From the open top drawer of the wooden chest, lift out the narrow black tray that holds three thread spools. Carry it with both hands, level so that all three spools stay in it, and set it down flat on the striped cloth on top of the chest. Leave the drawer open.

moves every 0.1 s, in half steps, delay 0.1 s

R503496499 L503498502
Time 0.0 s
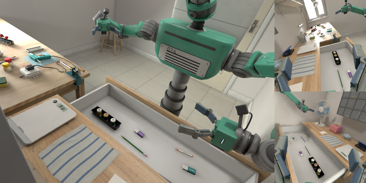C537 R469579479532507405405502468116e488611598 L552583342420507560560505580116e651536358

B505499500
L503498499 B518498499
B533497498
R496502495 B543496498
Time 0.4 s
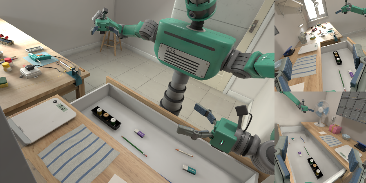C537 R466578477531507405405502469116e485611596 L549583339420507560560506580116e648536356

B544495498
R503496504 B536496498
B521498499
hold
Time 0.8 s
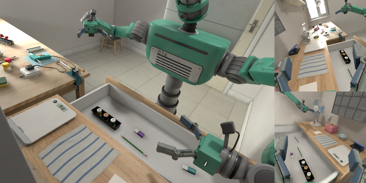C537 R453579464531507405405503469116e474611584 L534584326421507560561505579116e635536342

hold
hold
hold
hold
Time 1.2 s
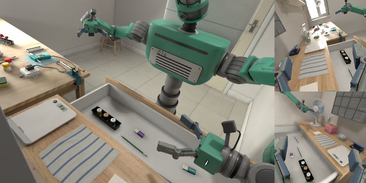C537 R454578464531507405405502469116e473611583 L535583326420507560561505579116e634536341

hold
hold
hold
hold
R505508496503498502500 L499508511497500496500
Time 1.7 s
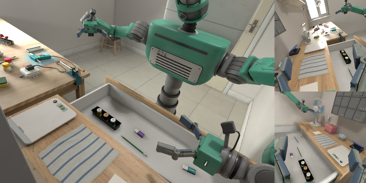C537 R454579464531507405405502469116e473611583 L535583326420507560561505579116e634536341

R506522490508496507500 L494520527495500493500
R506542481514492512500 L486536550492500489500
R510560474519490515500 L479552566489500483500
R510570469523488517500 L476562576487500479500
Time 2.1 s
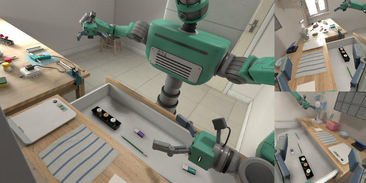C537 R454584461534514407406500466116e471608582 L533588332421513560561505579116e633534342

R511574467523486520492e453460481 L474564579487500479492
R511574467525484521500e447458473 L473564581487500479500
R511574467524486518484 L474564579485500478484
R511574467524486518500 L477564579485500478500
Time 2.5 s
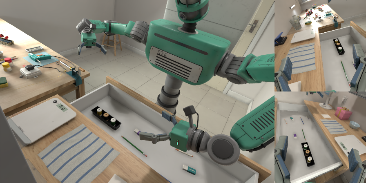C537 R456601454540535415411494455116e461599578 L527603349424531558561503579116e626530345

R513572468524484518477 L477566579485498478475
R513572468524484518500 L474566579484498480500
R512574470524482518493 L475566578487500479493
R512574470523482517500 L475566578487500479500
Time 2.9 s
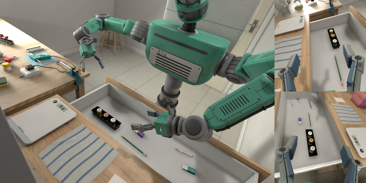C537 R458618447544554428418492444091e448588569 L521618367431550552561502579091e615528348

R512574470523482517496 L474568575485498478496
R513574473523482517500 L475572573485498478500
R513574473524482515500 L475572571486500481500
R515574474524482515500 L476574569486500481500
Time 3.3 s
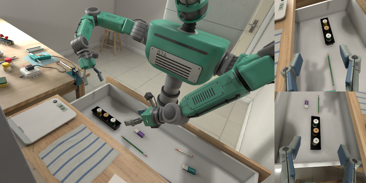C537 R460635440545571446428494431080e436577552 L515634383440566545561501579080e600532350

R515572476522482514500 L476578564486498481500
R516568479517486511500 L476576555490498485500
R514562483510490506500 L479570543494498490500
R511544488 L485552526
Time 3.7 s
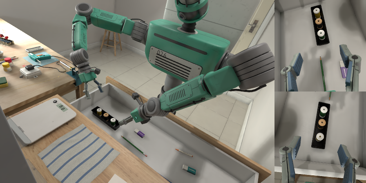C537 R463652435544582464438499422080e428570529 L509652397450578538561500580080e584544351

R509526496501500503500 L492532514
R507508499 L500514504499500502500
hold
R503496499500500500500
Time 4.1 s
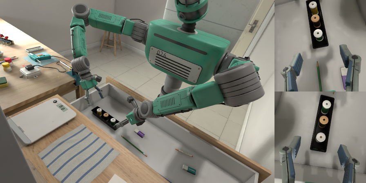C537 R464660433544584467440500420080e427571522 L506660401452579537560500580080e581555349

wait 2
R502496501
hold
R502494501 L505496503
R503494502
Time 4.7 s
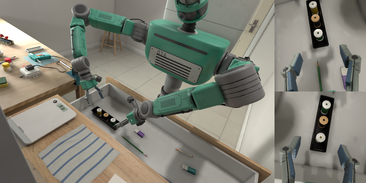C537 R464660433544584467440500420080e427571522 L506660401451579537560500580080e581556349

L505496503
L503496502
R503496499
hold
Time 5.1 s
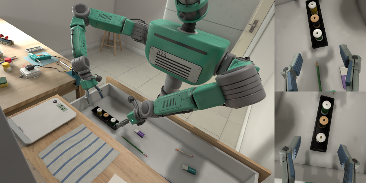C537 R464659433544584467440500420080e427571522 L506660401451579537560500580080e582556348

R505500498 L501502503
R509508496 L494508506
R512522491e495512479 L485520510
R519538483e494520460 L475536516
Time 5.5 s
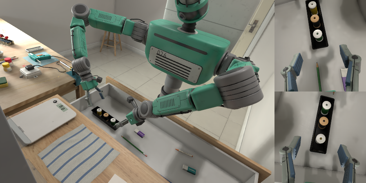C537 R465661432544584467440500420080e426571521 L505662402451579537560500580080e581557349

R525548480500498500496 L470546522498500499496
R527548481 L470546522
R526542482499500502489 L475540520499498502488
R524534486 L481534517
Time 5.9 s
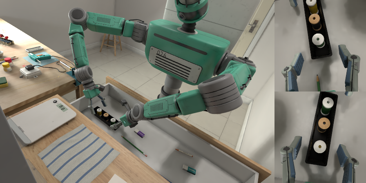C537 R470672428544584468440500420071e425574511 L498672406452580536560500580072e574566352

R517522489 L488524509
R512514495 L492512510
R507506499 L496506507
hold
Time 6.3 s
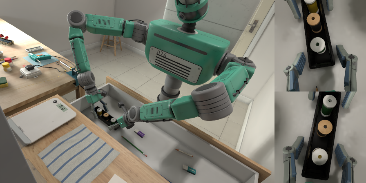C537 R473677426544584467440500420069e425576503 L495677409451579536560500580068e571575353

hold
R503496499500500500469 L504496500500500500471
hold
hold
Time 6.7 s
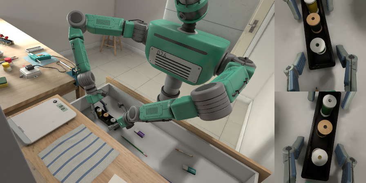C537 R473677425544584467440500420069e425576503 L495677409451580536560500580068e571575353

hold
hold
hold
hold
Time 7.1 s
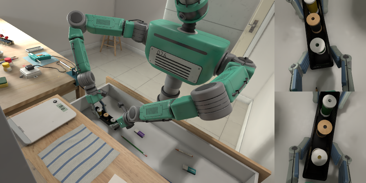C537 R473677425544584467440500420044e425576503 L495677409451579536560500580044e571575353

hold
L502498501500500500494
R503498502500500500494
R503492502 L503494499
R504482500e499500511 L504484500
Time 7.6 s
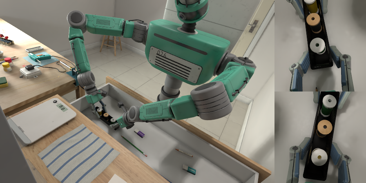C537 R473677425544583467440500420042e425577503 L495677409451579536560500580043e571575353

R505464498e500494512 L505466498
R508442498e500480521 L506442497
R508420498 L508422498
R510402494 L507404495
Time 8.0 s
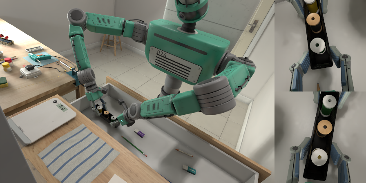C537 R473670425544584467440500420042e425573506 L496670408451579536560500580042e571567354

R509394487 L509394489
R508394477e505464512 L507392479
R504398463e504470497 L503398465e484358633
R502404446e506470476 L500404447
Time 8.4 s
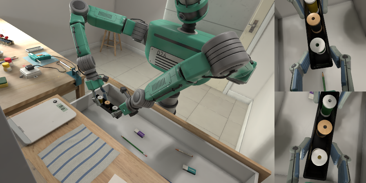C537 R474648422543584467440500420042e427563510 L497648405451579536560500580042e571537368

R498416430e508474456 L497416432e511438563
R495432415e509480439 L492430416
R491450404e511490426 L489450405e507492499
R487466399e513498418 L484464400e505512475
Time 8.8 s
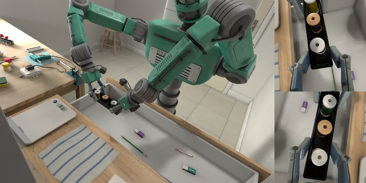C537 R473630407544584467440500420042e429556502 L495631391451580536560500580042e573520383

R485478396e516508413 L482478396e497526469
R483488395e520518410 L483488395e487538470
R481496394e524524408 L481494394e482546467
R481498394e529530406 L480498395
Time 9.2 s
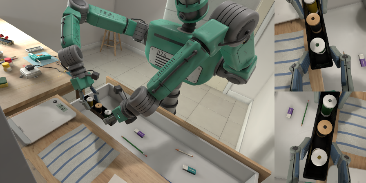C537 R469625385544584468441501420042e432556483 L491625368452579537560500580042e573524377

R481500394 L480502395
R483506395 L482506396
R484514404 L484512404
R487524420 L486522422
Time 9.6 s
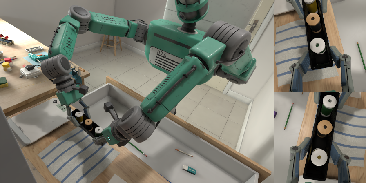C537 R464626361545583468441501419042e440562462 L486626345452580537560499580042e570537369

R492530445 L492528445
R497528473 L497526473
R499518493 L499516493
R499508502 L499506502
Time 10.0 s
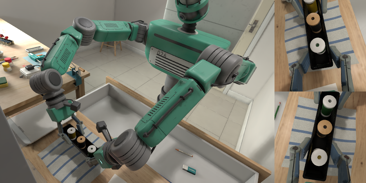C537 R462632348545583468441501420042e448569449 L484632332452579537560500580042e568550363

hold
hold
hold
R503504504e502520492 L503502504
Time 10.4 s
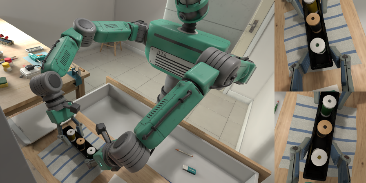C537 R462633348545583467440500420042e448570449 L484633331452580536560500580042e568551362

R501510503 L503508504
R501518503 L501514503
R501520503 L501516503
R503518502 L503516504
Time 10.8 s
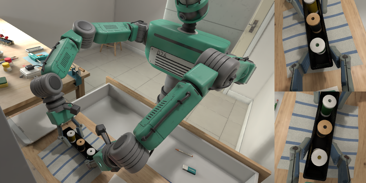C537 R461635348545583467440500420042e448572449 L483635332452580536560500580042e567552362

R503514502 L503512502
R503508502 L503506502
R502504501 L503502502
hold
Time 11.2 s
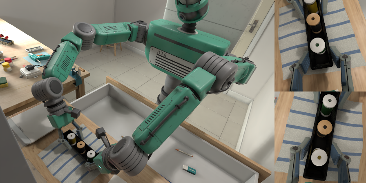C537 R461639348544583467440500420042e448574449 L483639332451580536560500580042e567554362

hold
hold
R502496501500500500500
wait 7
R503496502500500500534 L503498502500500500534
hold
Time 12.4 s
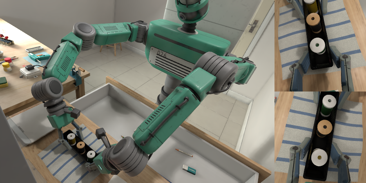C537 R461639348545583467441500420042e448574449 L483639332451579536560500580042e567554361

hold
hold
L502496501
hold
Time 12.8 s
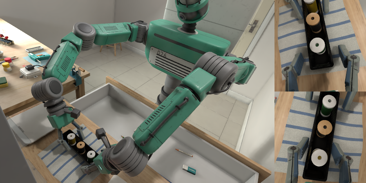C537 R461639348545583467441500420062e448574449 L484639332451579536560500580076e567555361

R501494503 L504494500
R496488507 L511486497
R490476515 L518472492
R479452525 L533450486
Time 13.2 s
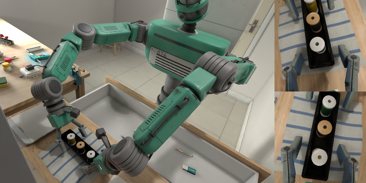C537 R461638348545583467441500420076e448574449 L484638331451580536560500580076e568554361

R473432536500500500518 L546434482500500500518
R479422550 L560426490
R487424561498500499538e465462559 L568428501500500500538
R494432568e466466566 L571434512
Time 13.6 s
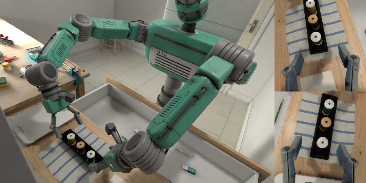C537 R456626356545583467440500420080e442565458 L493626328451579536559500580076e574542361

R501444564499500497516e473472561 L565444518500502500527
R504460546e485482540 L549460515
R503474527e492496518 L529476509
R502488513e498500503 L514490503
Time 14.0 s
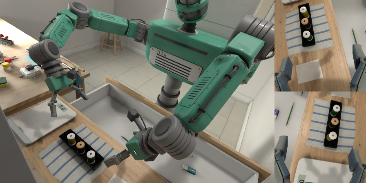C537 R455614369545582465440499420116e436558472 L506614331451579536560501580116e584526363

hold
hold
hold
hold
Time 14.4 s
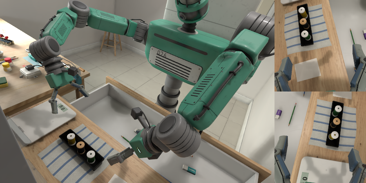C537 R455613370546582466440500420116e435557474 L508613331451579536560500580116e585525364

hold
hold
hold
hold
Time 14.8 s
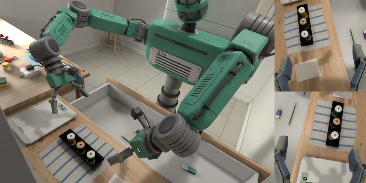C537 R455613370546582466440500420116e435557473 L508613331451579536560500580116e585525364

hold
hold
hold
hold
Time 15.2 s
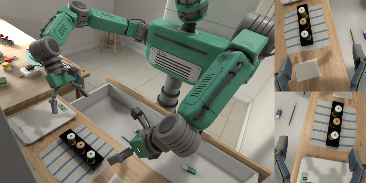C537 R455613370546582466440500420116e435557473 L508613331451579536560500580116e585525364

done
